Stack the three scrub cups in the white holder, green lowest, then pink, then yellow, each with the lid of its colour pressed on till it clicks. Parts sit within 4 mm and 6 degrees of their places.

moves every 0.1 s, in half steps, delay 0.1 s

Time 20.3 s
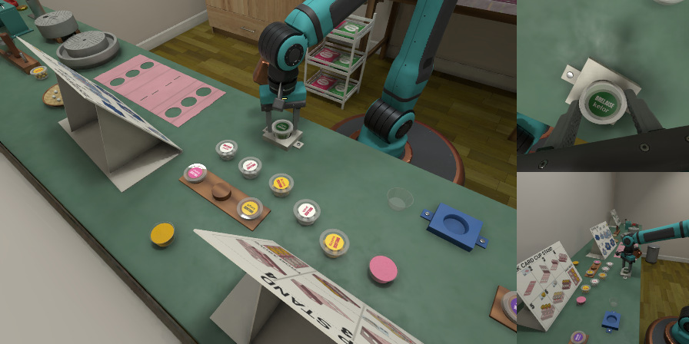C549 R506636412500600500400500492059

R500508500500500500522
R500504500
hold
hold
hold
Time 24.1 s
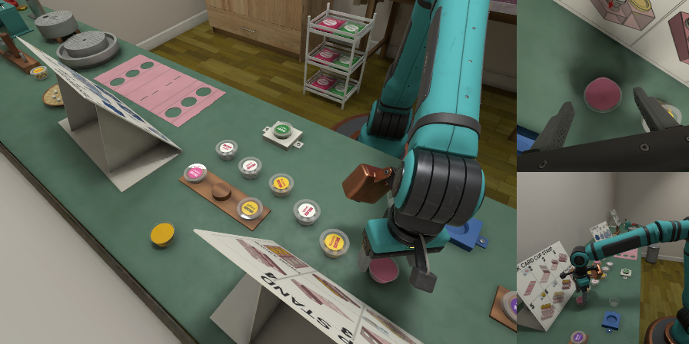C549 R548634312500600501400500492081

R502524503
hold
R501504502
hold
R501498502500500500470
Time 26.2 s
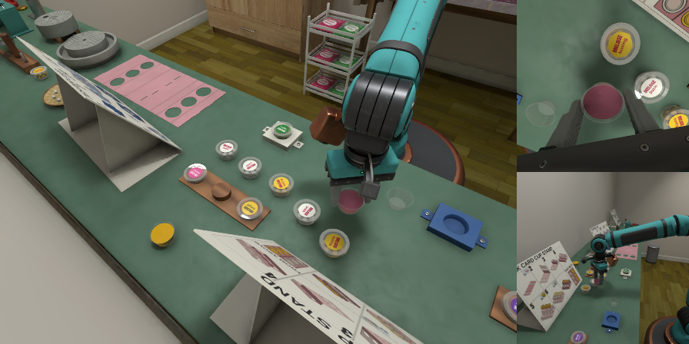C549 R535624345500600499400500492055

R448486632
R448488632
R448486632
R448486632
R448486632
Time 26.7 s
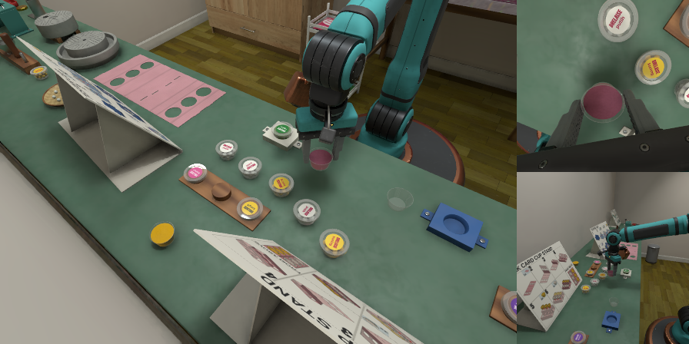C549 R524622372500600499400500492055

R446488633
R448488632
R450488628
R453486618
R461488598
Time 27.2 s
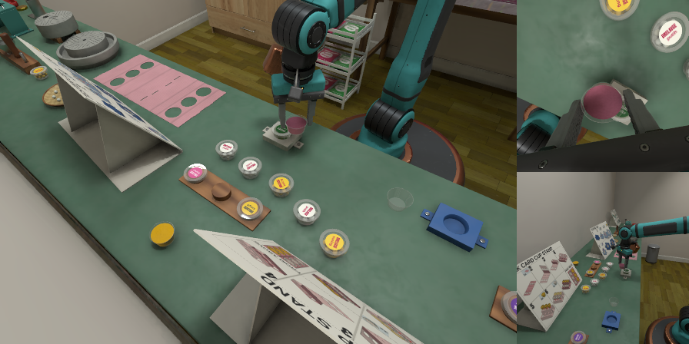C549 R513619400500600499400500492055

R471492574
R482496544
hold
R499498506
hold
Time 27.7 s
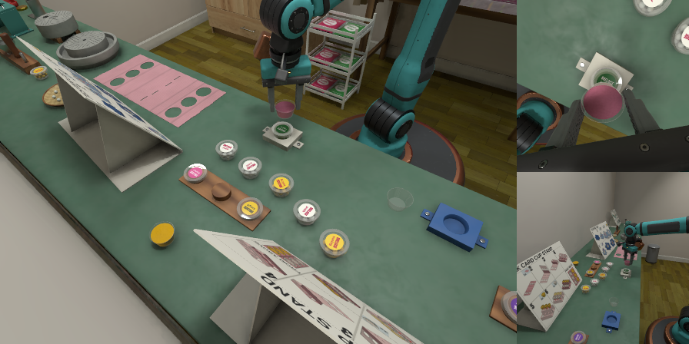C549 R507618412500600500400500492055

hold
R496516501
R493534500
R491546501
R494544499
R498538501
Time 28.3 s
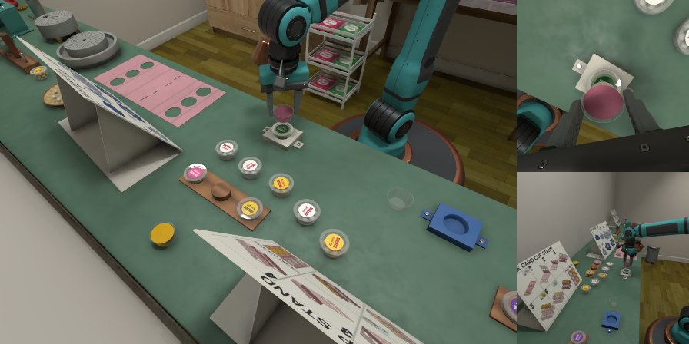C549 R506623412500600500400500492055

R500532500
R501524502
R501518502500500500525
R501512502
hold
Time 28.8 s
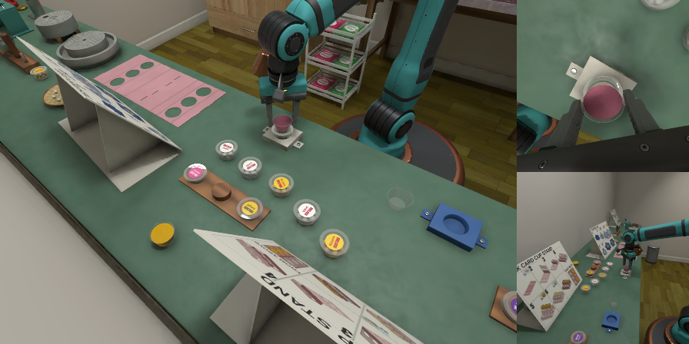C549 R506630412500600500400500492059

hold
hold
hold
R500478500
R495460496
R470452482
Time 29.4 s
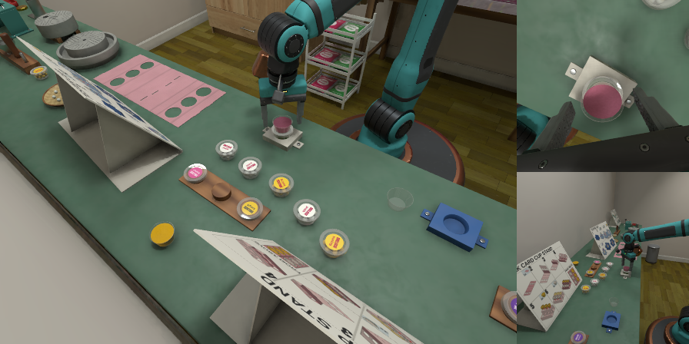C549 R506630411500600500400500492080

R442460465
R414478448
R399492439
R394502435
R391506435
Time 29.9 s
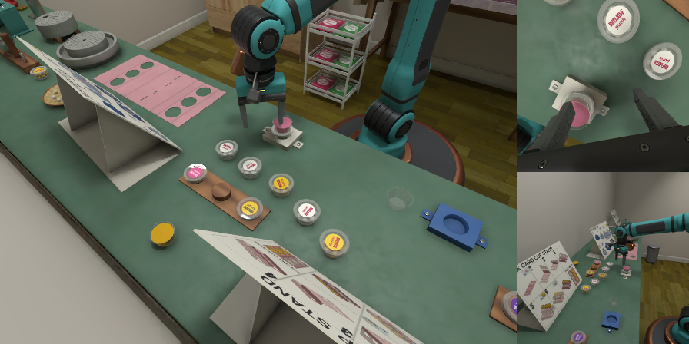C549 R493624404500600500400500492080

R391508435
R390508433
R390508433
R393508434
R399512439
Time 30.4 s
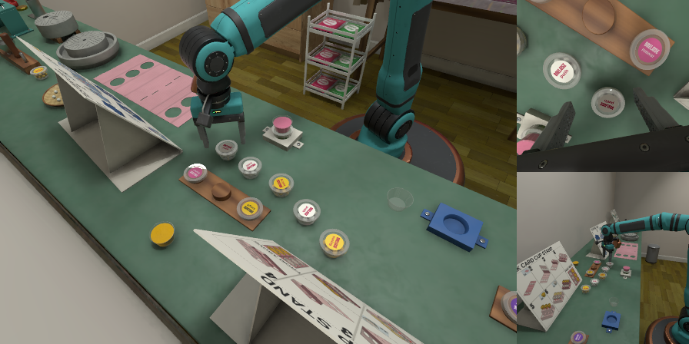C549 R467626388500600500400500492080

R408516445
R429522457
R451524471
R474518487
hold
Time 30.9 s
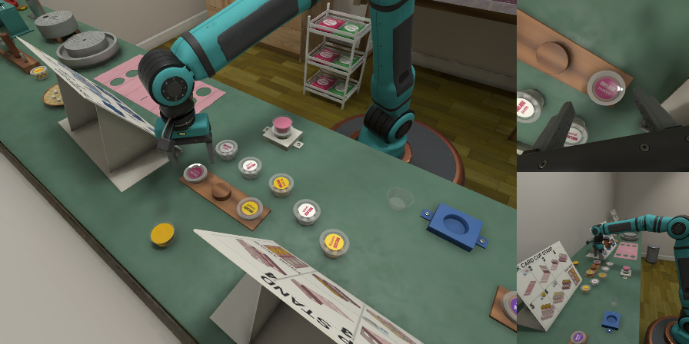C549 R450631377500600500400500492080

hold
R501498502
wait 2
R501510502
R501522502
R501532502
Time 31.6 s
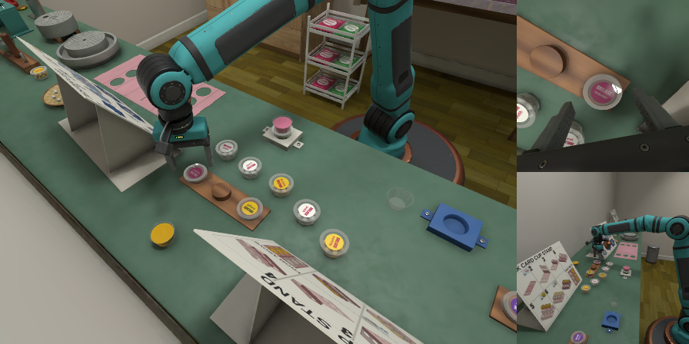C549 R449632377500600500400500492080

R501534502
R503530500
R503524500
R501512502
hold
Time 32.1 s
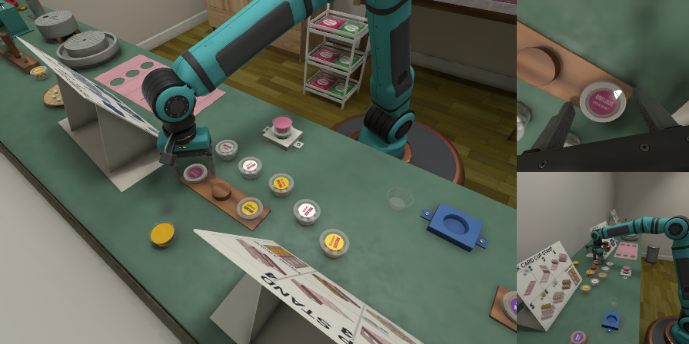C549 R449639377500600500400500492080

hold
R501498502500500500469
hold
hold
hold
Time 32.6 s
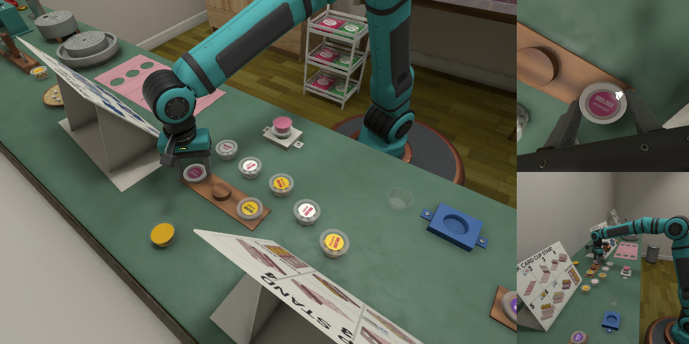C549 R449640377500600500400500492059

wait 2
R502480503
R509462506
R529446521
R555444537
R578450553
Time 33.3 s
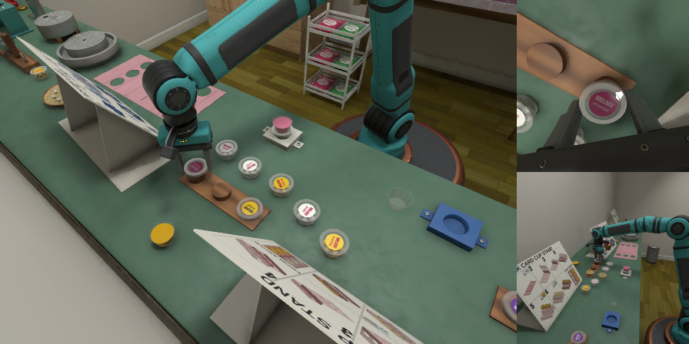C549 R452634378500600500400500492059

R594458561
R600464567
R603468567
R604468569
R604468569
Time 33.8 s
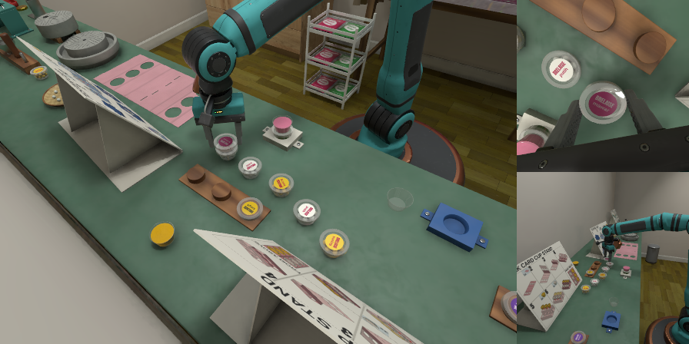C549 R472626391500600500400500492059

R604468569
R603470567
R598472563
R589474557
R572478547
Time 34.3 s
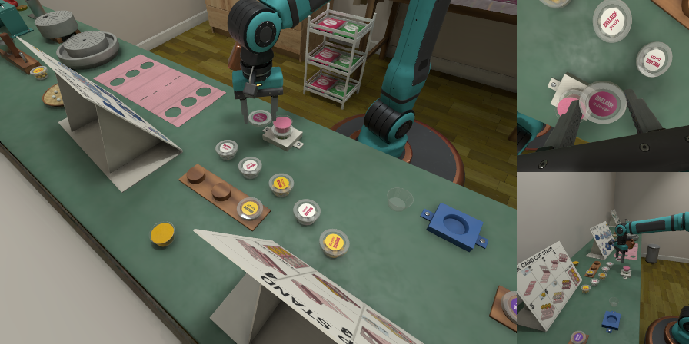C549 R493620406500600500400500492059

R554482535
R532490521
hold
hold
hold
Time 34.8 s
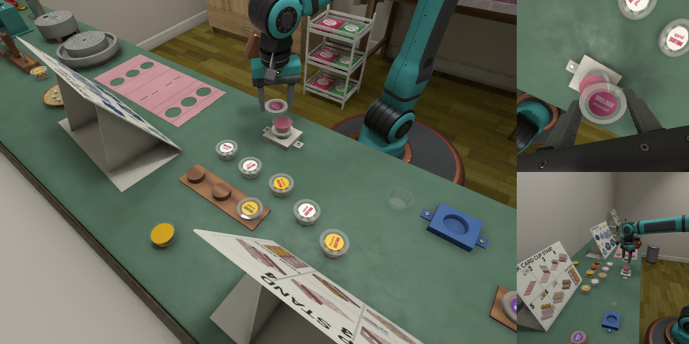C549 R502618411500600500400500492059

R510506500
R518516502
R523530501
R521536502
R516534501
R511528502
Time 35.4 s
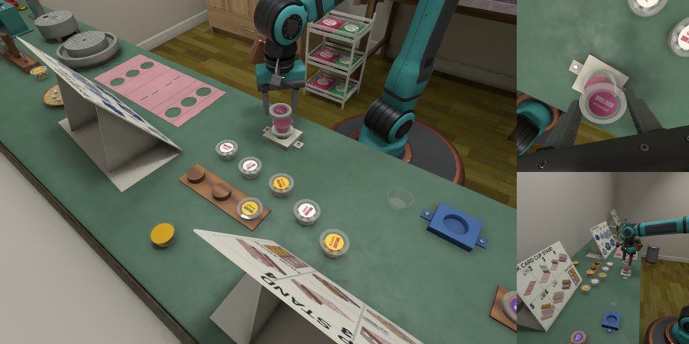C549 R505622411500600500400500492059

R506522501
R503518500
R501516502
R501514502
R501514502
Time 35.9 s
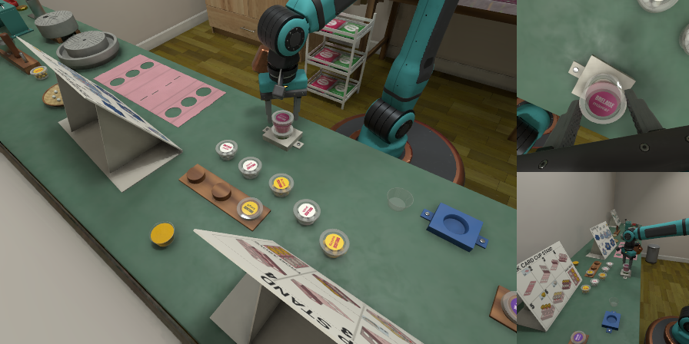C549 R506627411500600500400500492059

R501512502
R501512502
R501510502
hold
hold
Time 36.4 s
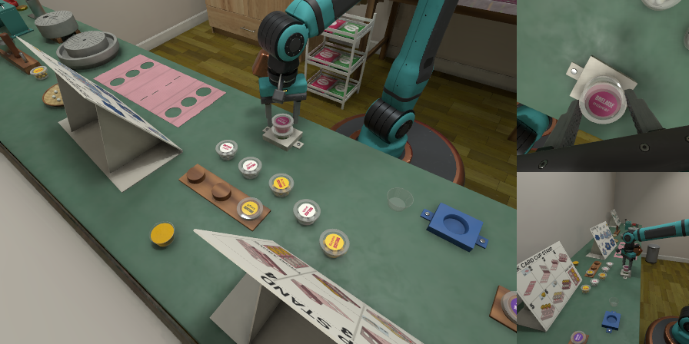C549 R506630411500600500400500492059

R501500502
R503492500
R503486500
R503482500
hold
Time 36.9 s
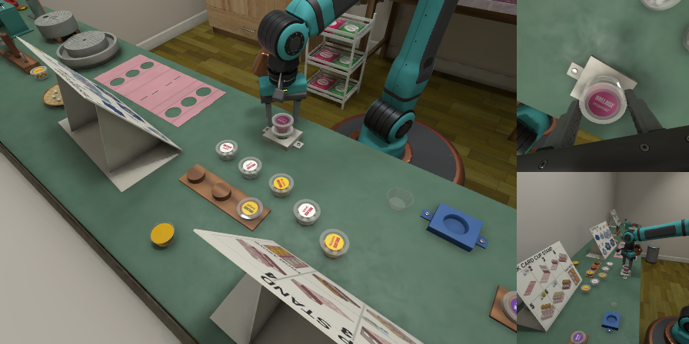C549 R506629411500600500400500492059

R501492502
hold
hold
R500502500
R500506500
R500510500
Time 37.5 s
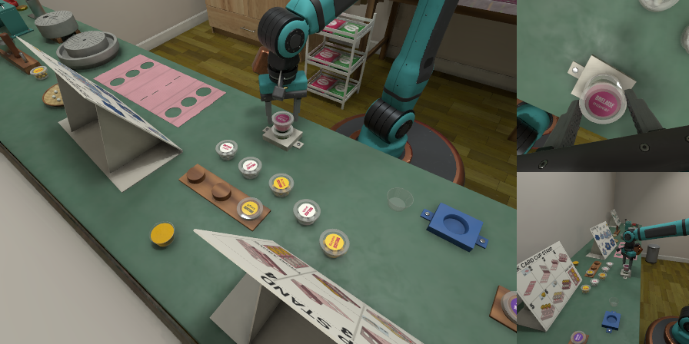C549 R506628411500600500400500492059

R501508502500500500521
hold
hold
R503500500
hold
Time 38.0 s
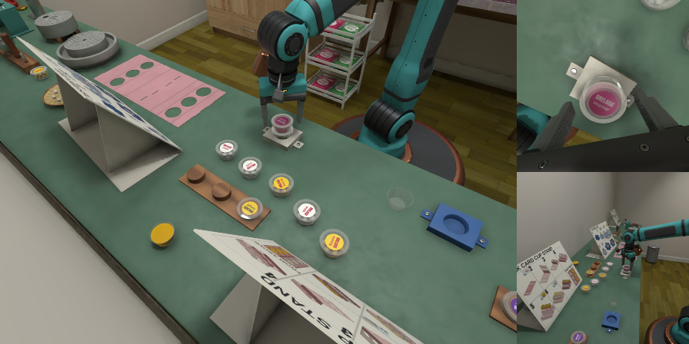C549 R506630411500600500400500492080

hold
R501498502
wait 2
R500478500
R497460495500496500500
R476452473500490500500
R453460447500484500500
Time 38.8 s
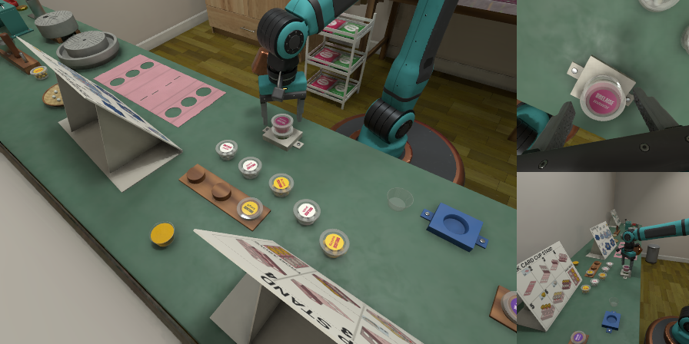C549 R506629411500600500400500492080

R431480422500482500500
R420494410500480500500
R416504405500480500500
R415508403498480501500
R415510403498480501500
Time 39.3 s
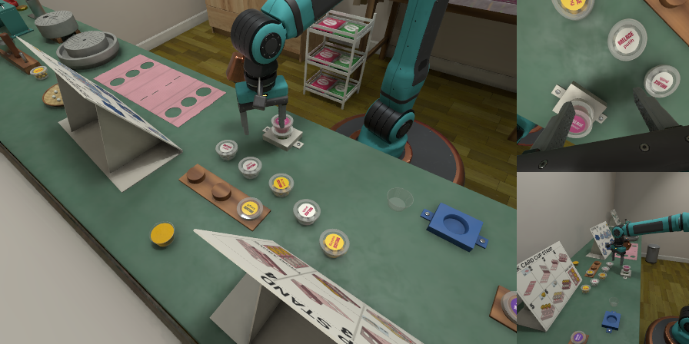C549 R494623398500600501402501480080

R414510404498480501500
R414510404498482501500
R414510404498482501500
R414510404498480501500
R414510404498480501500
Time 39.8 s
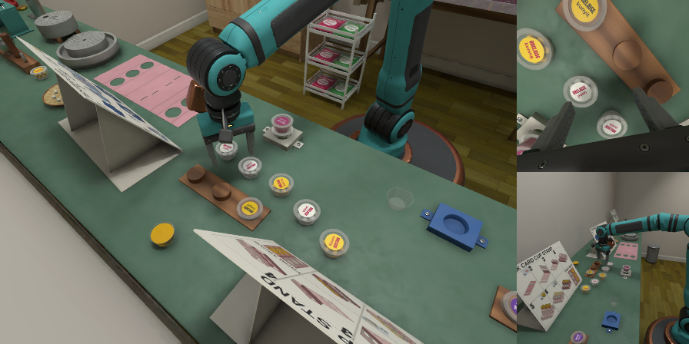C549 R473626375500600501407500464080

R414510404498480501500
R414510404498480501500
R414510404498480501500
R414510404498482501500
R417510409498482501500
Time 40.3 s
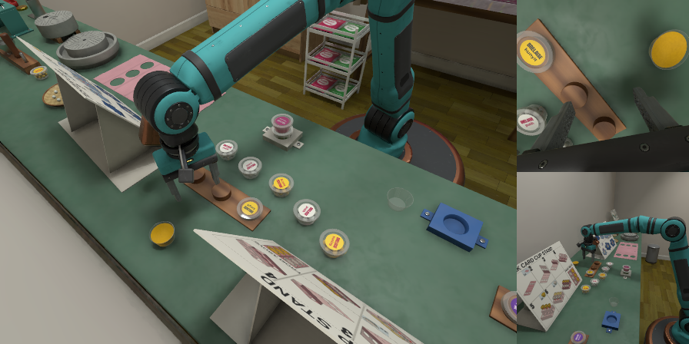C549 R454628354500600501413500451080

R425508418500482500500
R439506433500480500500
R454504449498482501500
R475502471498486501500
R489498488
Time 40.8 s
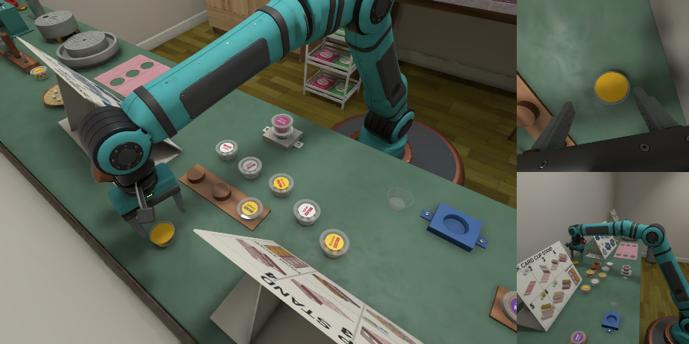C549 R438631336500600501421501439080

hold
hold
hold
R501510502
R501522502
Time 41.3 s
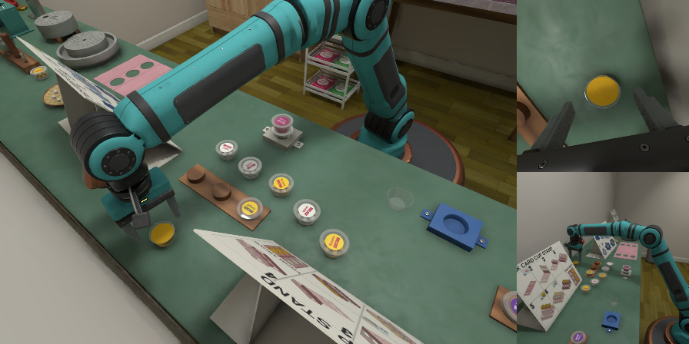C549 R437631335500600500423500436080

R501534502
R501536502
R502530503
R502522503
R501512502
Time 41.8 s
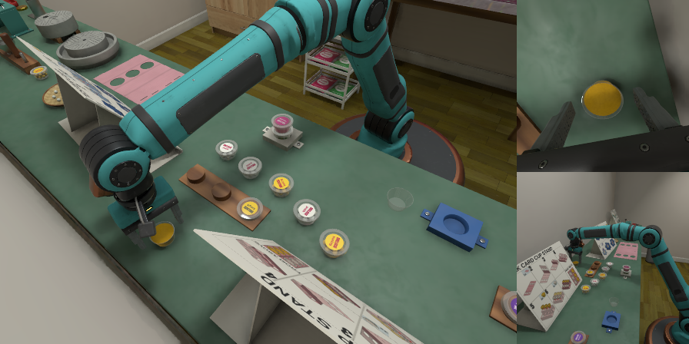C549 R437638335500600500423500436080

R501504502
hold
R501496502500500500471
hold
hold
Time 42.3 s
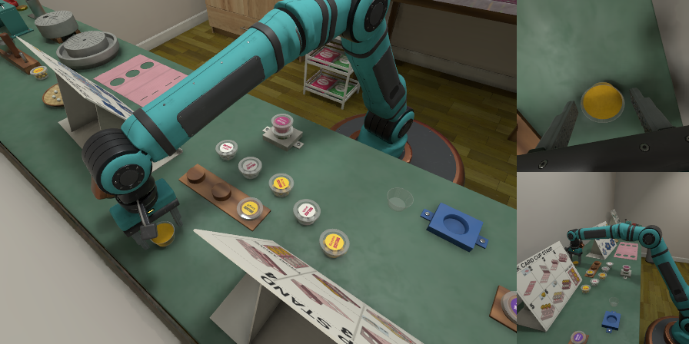C549 R437639335500600500423500436060

hold
R502498503
R502498503498500501496
hold
hold
hold
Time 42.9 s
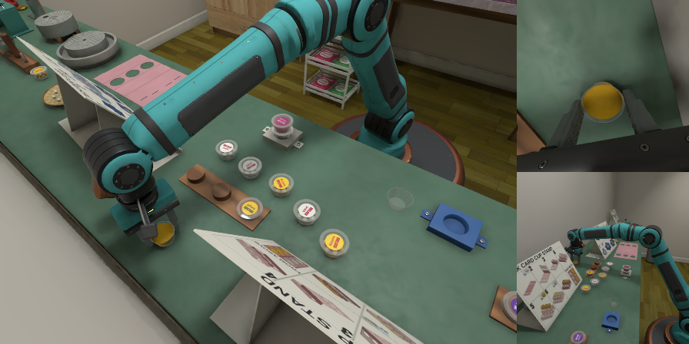C549 R437639335500600500423500436053

R501478502
R503458505
R519432521500500500500
R536422541
R557428565
R573444583
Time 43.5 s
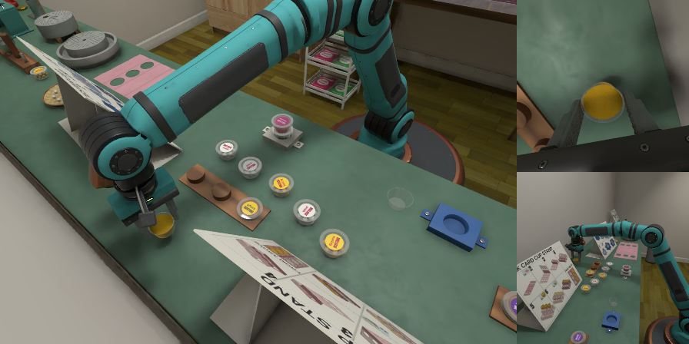C549 R439631337500600500423500436053

R583462594
R586470598
R587474600
R587476600
R589476599
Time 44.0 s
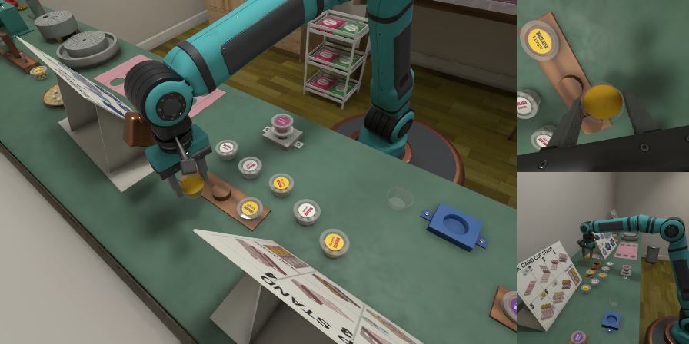C549 R456622356500600500423499436053

R589476599
R589476599
R589476599
R589476599
R589476599
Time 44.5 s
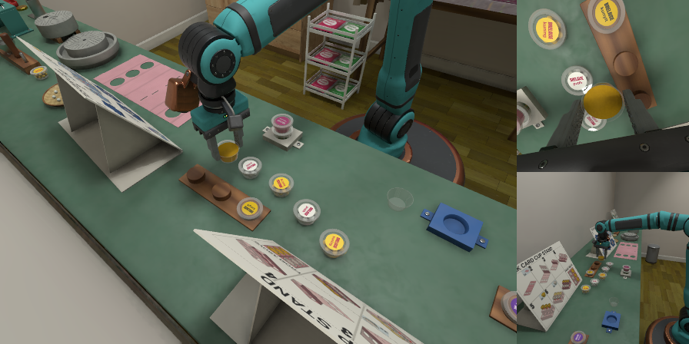C549 R475618377500600500423499436053

R587476600
R586476598
R583478594
R577480585
R564482570
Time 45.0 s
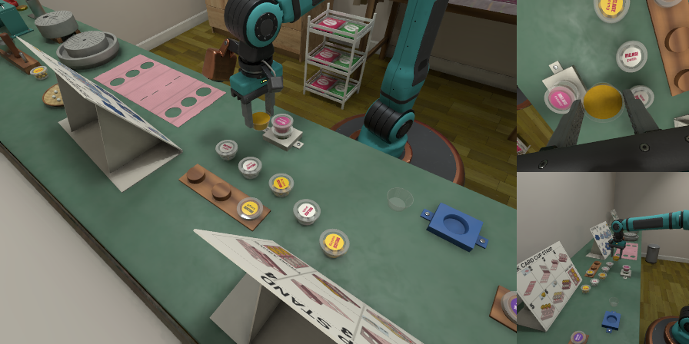C549 R493613398500600500423499436053

R548486554
R530490533
hold
hold
hold
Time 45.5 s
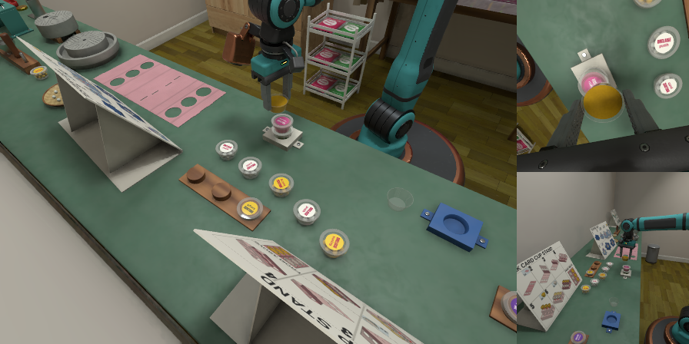C549 R503611409500600500423500436053

hold
R507506507
R512518511
R518530515
R518536515
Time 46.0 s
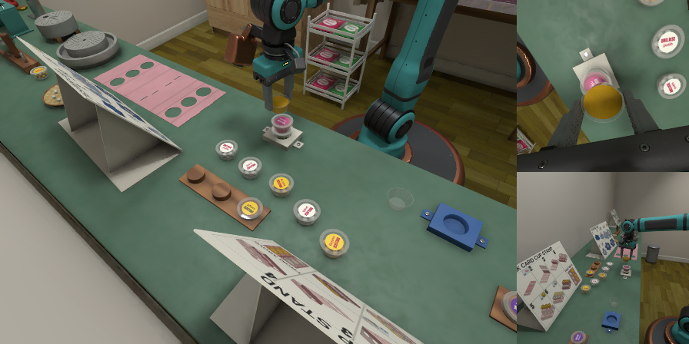C549 R504613410500600500423500436053

R514534512
R509530509
R505526504
R504526502
R503522500
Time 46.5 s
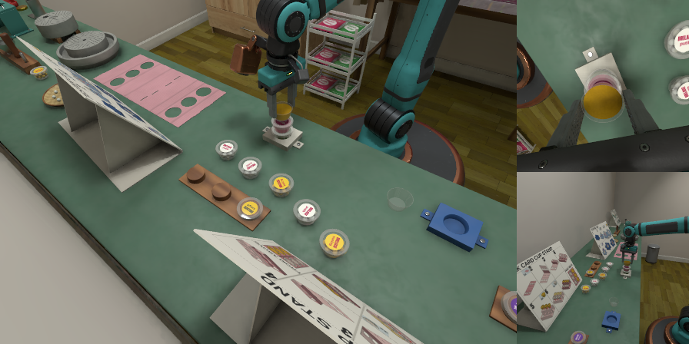C549 R506620411500600500423500436053

R501518502500500500527
R501510502
hold
hold
hold
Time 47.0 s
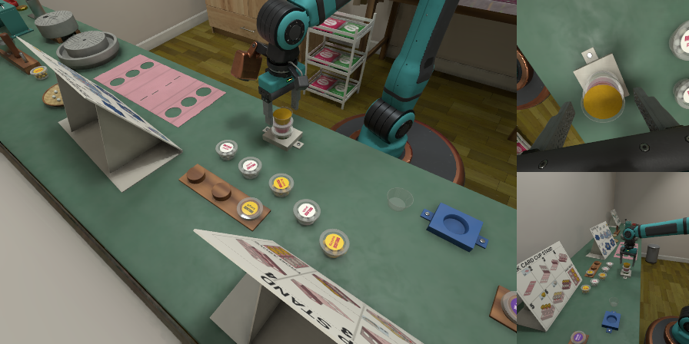C549 R506624411500600500423500436080

hold
R502478499
R500460493
R490448468
R479452439
R469476407
R464500389
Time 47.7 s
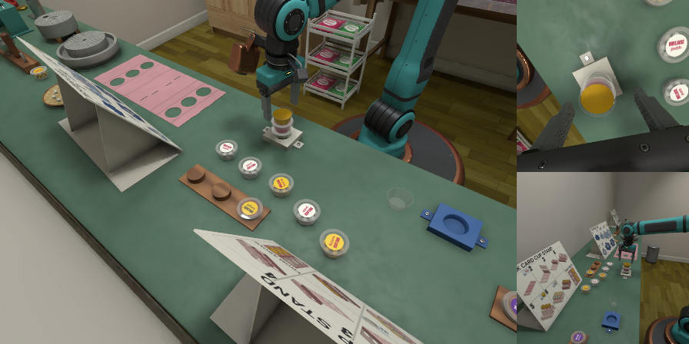C549 R504617407500600500423500436080

R460520379
R458526378
R458528378
R460528377
R460528377
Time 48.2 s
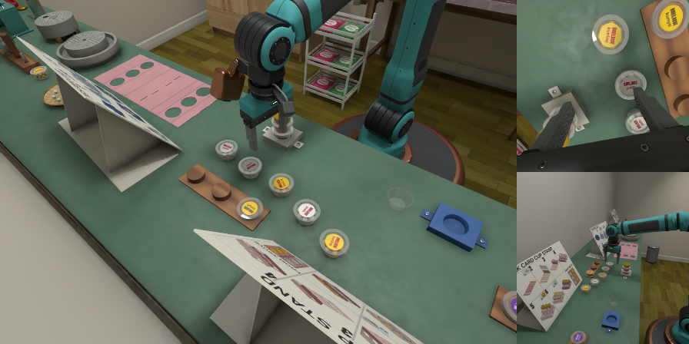C549 R495620382500600501423501436080

R460528379
R461530385
R465534398
R474536421
R482534447
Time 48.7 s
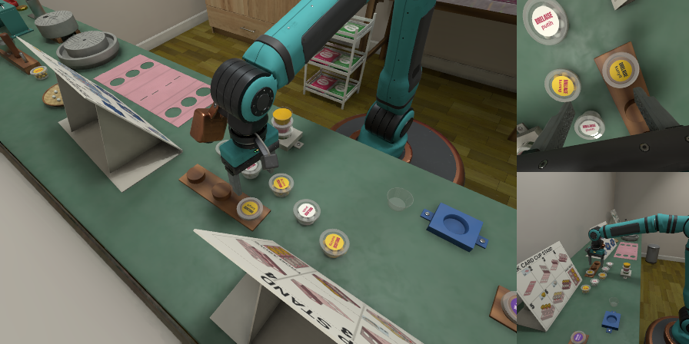C549 R487627356500600501423501436080

R491522472
R496508488
hold
hold
hold
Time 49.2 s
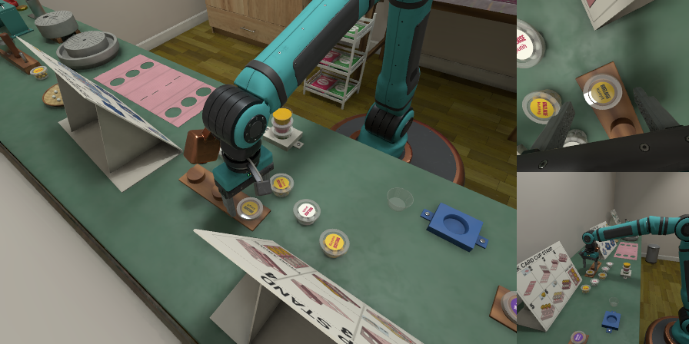C549 R484631349500600500423500436080

R502510503
R502522503
R501532504
R500534503
R501530502
R501524502
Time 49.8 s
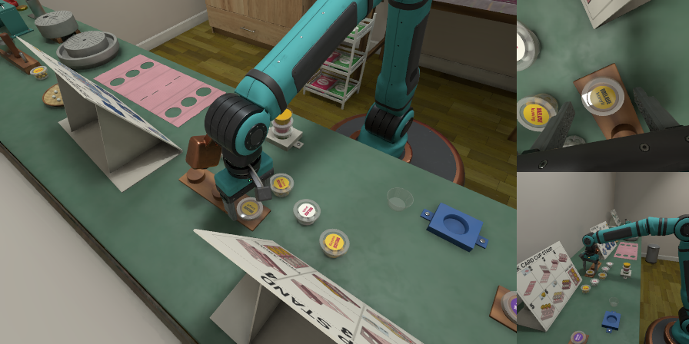C549 R484636349500600500423500436080

R501512502
R501504502
hold
R501496502500500500469
R501496502
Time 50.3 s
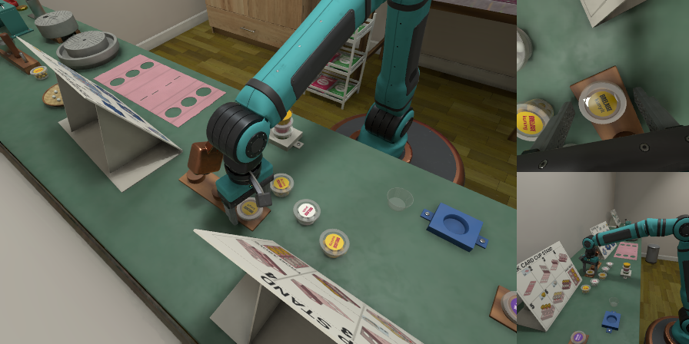C549 R484640349500600500423500436080

hold
hold
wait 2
R502478503
R504460509
R512442535
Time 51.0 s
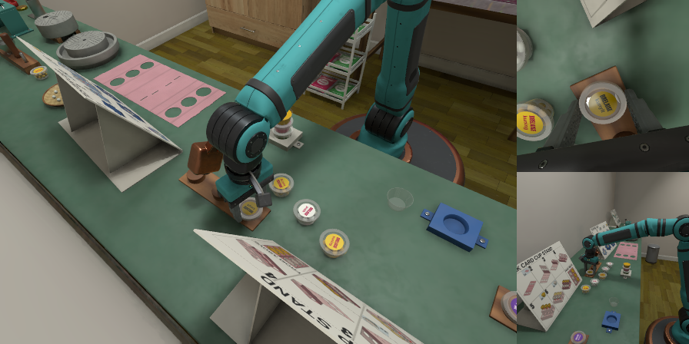C549 R484639349500600500423500436059

R520438564
R530442591
R535446605
R537452616
R538454617
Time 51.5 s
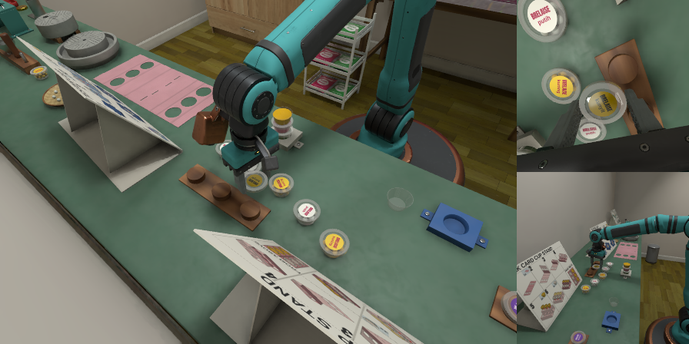C549 R488628362500600500423500436059

R538454617
R538454617
R538454617
R537456616
R536458611
